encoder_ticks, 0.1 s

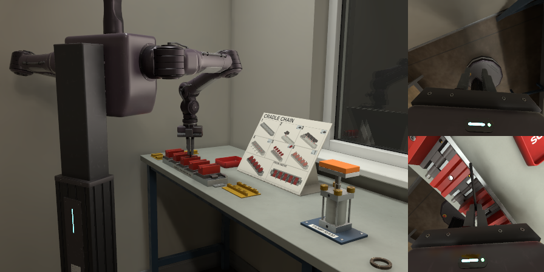R joints 91 16 -113 88 -67 1 -42, 473 -47 95, 1 0 -100, 41 -91 1, 4. L joints 80 97 -96 132 -77 -10 -21, 285 369 141, -1 0 -100, 57 -82 -1, 26. Torso joints 791. Base. Camera -977 -970 471, 85 50 -17, 51 -86 0
3084,2229,761,3052,1284,2059,1575,4,2953,3150,954,3548,1173,1932,1804,26,791,0,0,2048

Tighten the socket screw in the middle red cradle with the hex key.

3050,2240,807,3041,1245,2031,1843,0,2953,3150,955,3548,1172,1933,1804,26,791,0,0,2048
